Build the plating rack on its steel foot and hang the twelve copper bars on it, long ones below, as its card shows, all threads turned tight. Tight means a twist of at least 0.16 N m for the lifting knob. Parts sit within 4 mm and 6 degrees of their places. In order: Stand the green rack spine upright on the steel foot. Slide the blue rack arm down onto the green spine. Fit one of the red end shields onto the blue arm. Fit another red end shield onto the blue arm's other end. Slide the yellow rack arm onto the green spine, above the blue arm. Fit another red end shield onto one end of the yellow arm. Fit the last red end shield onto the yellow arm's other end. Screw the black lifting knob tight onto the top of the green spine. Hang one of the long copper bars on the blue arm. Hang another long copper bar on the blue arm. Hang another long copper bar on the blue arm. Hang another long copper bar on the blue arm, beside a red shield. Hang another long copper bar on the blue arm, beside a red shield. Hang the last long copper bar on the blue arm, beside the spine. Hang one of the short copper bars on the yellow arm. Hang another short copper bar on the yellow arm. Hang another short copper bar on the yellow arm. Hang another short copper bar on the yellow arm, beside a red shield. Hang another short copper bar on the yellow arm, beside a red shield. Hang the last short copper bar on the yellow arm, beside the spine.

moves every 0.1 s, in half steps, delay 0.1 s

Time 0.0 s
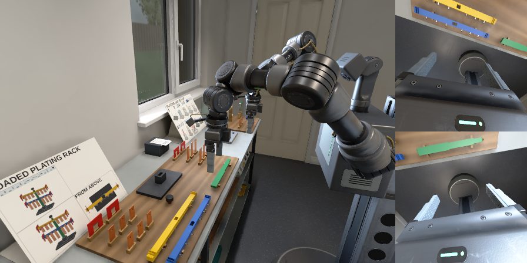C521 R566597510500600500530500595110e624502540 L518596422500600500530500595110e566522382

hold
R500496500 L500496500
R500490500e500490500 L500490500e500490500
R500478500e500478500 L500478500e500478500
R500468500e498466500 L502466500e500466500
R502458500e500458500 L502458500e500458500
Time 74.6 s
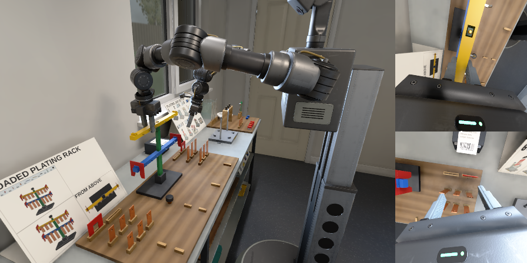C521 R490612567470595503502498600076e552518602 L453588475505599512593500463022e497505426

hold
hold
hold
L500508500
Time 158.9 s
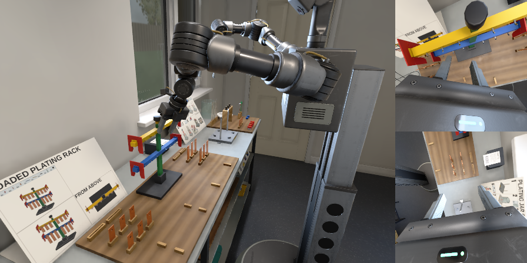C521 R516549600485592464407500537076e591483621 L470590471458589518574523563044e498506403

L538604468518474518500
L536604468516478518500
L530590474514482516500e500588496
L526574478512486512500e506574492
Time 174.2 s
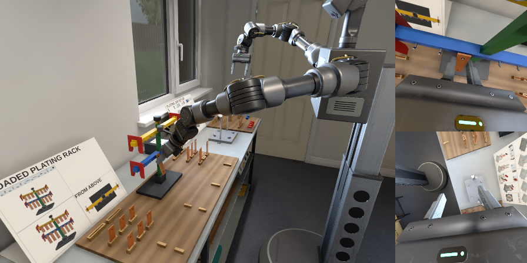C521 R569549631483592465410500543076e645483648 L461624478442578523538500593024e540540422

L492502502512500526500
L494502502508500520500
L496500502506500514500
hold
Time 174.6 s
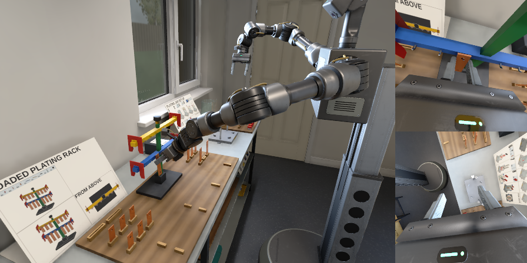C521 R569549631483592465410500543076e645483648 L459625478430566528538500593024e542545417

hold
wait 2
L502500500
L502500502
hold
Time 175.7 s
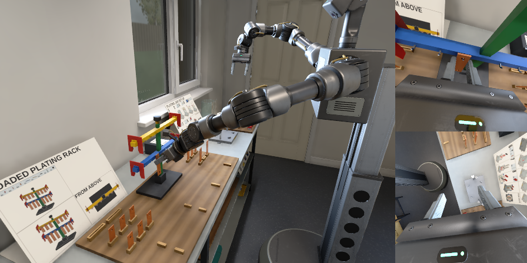C521 R569549631483592465410500543076e645483648 L459625478428563529538500593027e543547416

hold
hold
hold
L516488496e504486484
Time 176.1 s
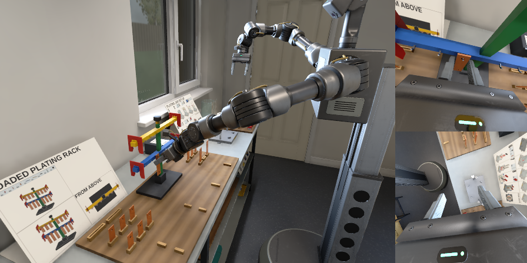C521 R569549631483592465410500543076e645483648 L459625479428563529538500593030e543547416

L532478496e506478474
L556478520500500502500e504482480
L572490553e500496498
L581504581502500502500e494510520
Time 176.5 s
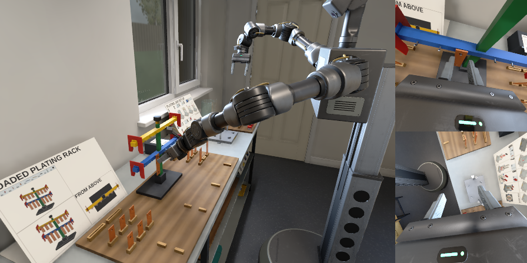C521 R569549631483592465410500543076e645483648 L464622479428563529538500593030e544544413

L579510595502500504500e488518542
L579516601
L579518601
L579518599502500502500e491536570
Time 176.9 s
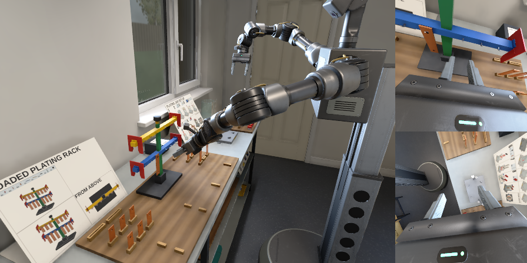C521 R569549631483592465410500543076e645483648 L480624496427561530538500593030e542547419

L577518597502500504500e493536576
L577520601e495538584
L577520601500500502500e501544588
L577520603500500502500e507548590
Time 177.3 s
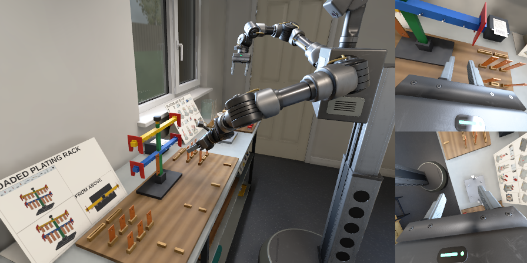C521 R569549631483592466410499543076e645483648 L495627516426560530538500593030e540554433

L575520601e515550592
L573522599502498502500e521550594
L575522599e527548596
L575524599502500502500
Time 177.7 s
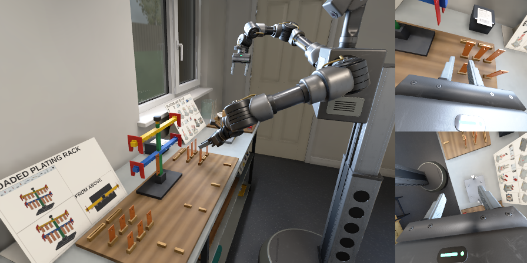C521 R569549631483592465410500543076e645483648 L509631536425559530537500593030e543563451

L569522593500500502500
L559520582500500502500
L549514568
L534510550
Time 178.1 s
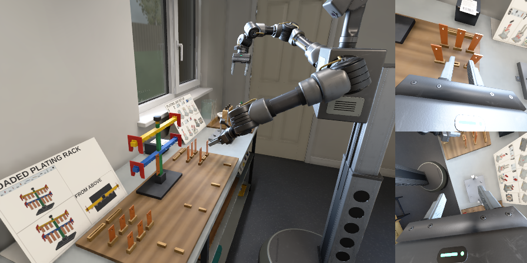C521 R569549631483592465410500543076e645483648 L523636554424558530537500593030e549572469

L524508532
L512504514
hold
hold
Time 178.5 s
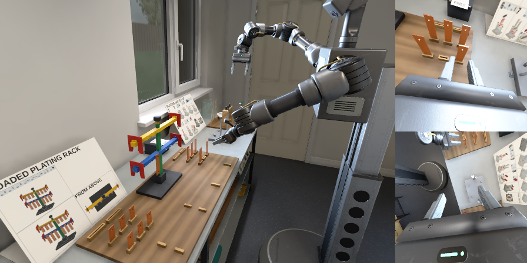C521 R569549631483592465410499543076e645483648 L528638562424558530537500593030e553574476

L500500500
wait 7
L498498498
hold
hold
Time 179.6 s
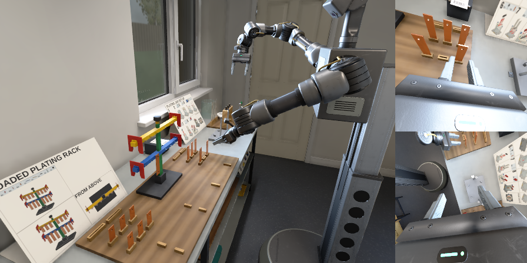C521 R569549631483592465410500543076e645483648 L528638562424558530537500593030e553574476

hold
L486510506500500502510
L472520512
L458528516e504488530
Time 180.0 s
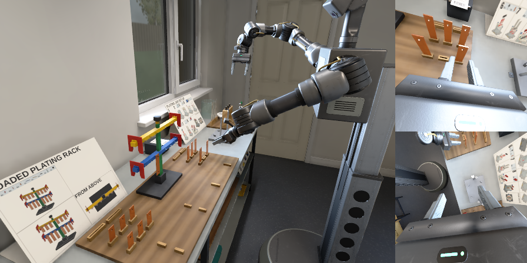C521 R569549631483592465410499543076e645483648 L527638562424557530537500593030e553574477

L456532516
L462528514
L474520510
L488510504
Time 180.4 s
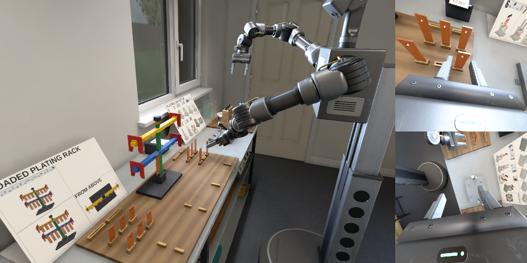C521 R569549631483592465410500543076e645483648 L519644565423557530537500593040e554573482

hold
hold
hold
L500498500500500500460
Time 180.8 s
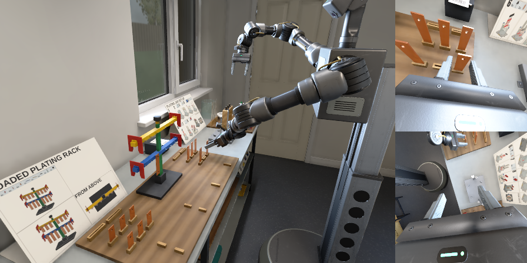C521 R569549631483592465410499543076e645483648 L517645566424557530537500593040e555573483

hold
hold
hold
hold
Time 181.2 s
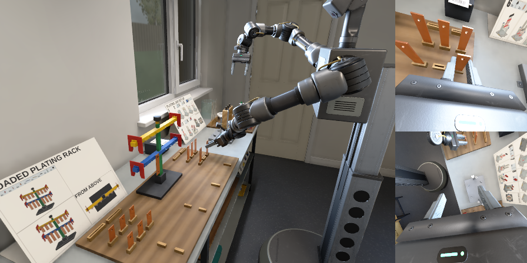C521 R569549631483592465410500543076e645483648 L517645566424557530537500593024e555573483

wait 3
L500484500
L500466496
L498442482
L498432460
L493446426500500502500e461478422
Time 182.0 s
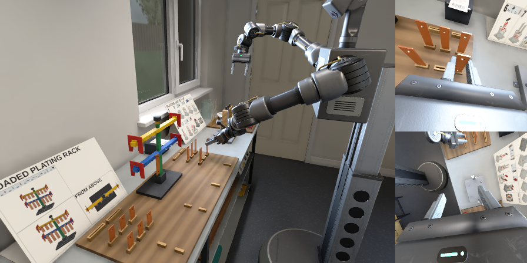C521 R569549631483592465410500543076e645483648 L517639565424557531537500593025e553571480

L489474400e461474410
L481492388500500500500e465472402
L473494388498498496500e469472398
L465492390498500494500
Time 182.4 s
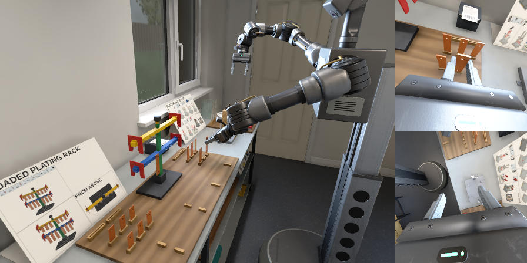C521 R569549631483592465410500543076e645483648 L515632548423557531537500593024e545567463

L455486394496500492500
L445484400494500486500e491476400
L435480406494500484500e495472410
L425478415492500480500e493464428
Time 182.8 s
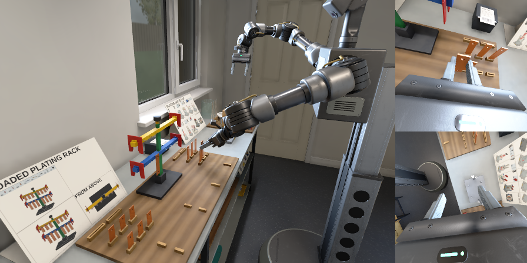C521 R569549631483592465410500543076e645483648 L507630527427562529537500593024e542561443

L421476425492500478500e494460448
L418474437490500478500e490456468
L420474447490500478500e488454486
L432478459492500480500
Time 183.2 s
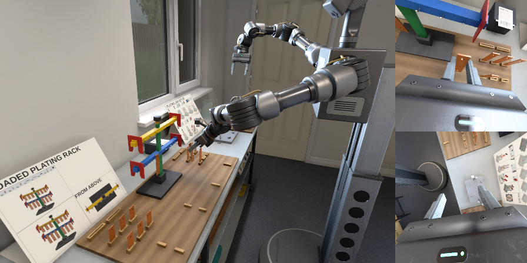C521 R569549631483592465410499543076e645483648 L492625512436573526538500593024e541554432

L442480468494500482500
L458484478496500488500
L472488488496500492500
L486494494
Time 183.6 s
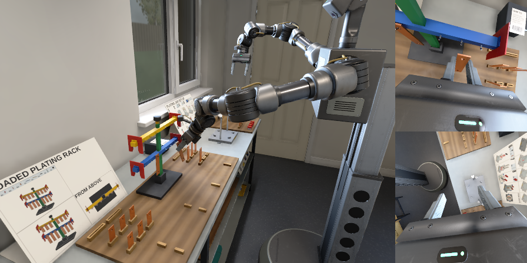C521 R569549631483592466410500543076e645483648 L480622505446581523538499593024e539548432

hold
hold
hold
hold
hold
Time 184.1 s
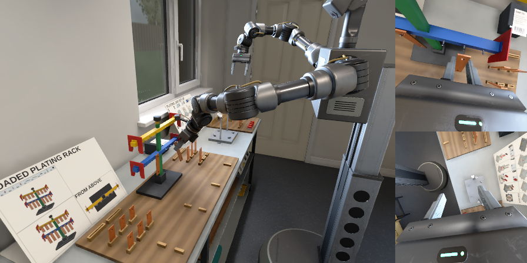C521 R569549631483592465410500543076e645483648 L478621504447582522538500593024e538547433

hold
L490502504
L480506506
L476510508498500500500
L480510508
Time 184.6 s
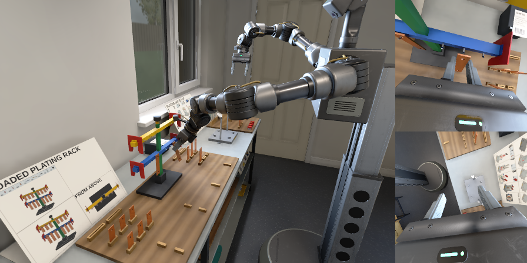C521 R569549631483592466410499543076e645483648 L476622505447582522538500593024e538547435

L486510506500500504500
L490508504504500510500
L490506504508500518500
L488502504512500526500e510518468
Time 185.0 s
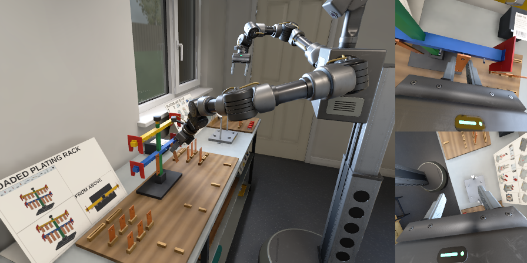C521 R569549631483592465410500543076e645483648 L473624507444580522538501593024e538549437

L490504502512500528500e510520470
L492502502512500526500
L494502502508500520500
L496500502506500514500
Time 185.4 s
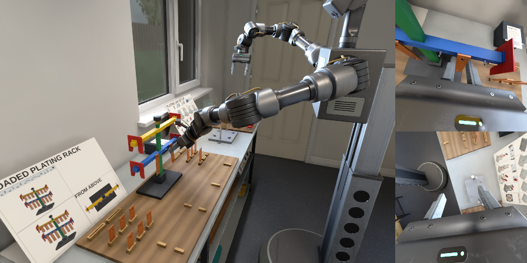C521 R569549631483592465410500543076e645483648 L471625507431567528538500593024e540552432

L500498502504500508500
hold
hold
L500500500
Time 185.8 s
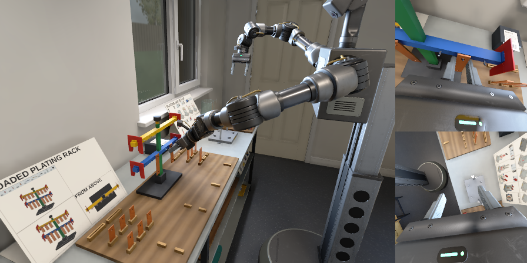C521 R569549631483592465410500543076e645483648 L471625507428563529538500593024e541554430

hold
L500500500500500500510
L500498500500500500506
hold
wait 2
